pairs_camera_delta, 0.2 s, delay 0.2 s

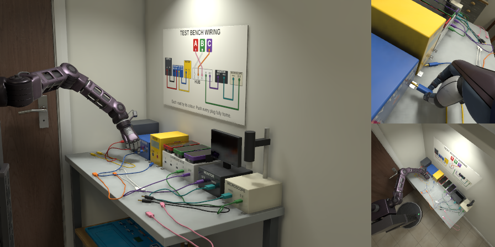R -214 122 1887, 18 88 44, 51 30 -81, 1, tips 13 30 104, 13 49 106, 6 38 53, -9 36 47, -18 35 43. Base. Camera 523, 0 -98 -19

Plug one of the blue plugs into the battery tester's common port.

position x=+6 y=+1 z=+2 rotation rx=-0.1 ry=+0.1 rz=-0.4 grip=-1 thumb thumb_x=+1 thumb_y=+10 thumb_z=-3 index index_x=+2 index_y=-12 index_z=-4 middle middle_x=+0 middle_y=+0 middle_z=+0 ring ring_x=+0 ring_y=+0 ring_z=-1 little little_x=+1 little_y=-1 little_z=+1 | base forward=+0 left=+0 turn_left=+0.0
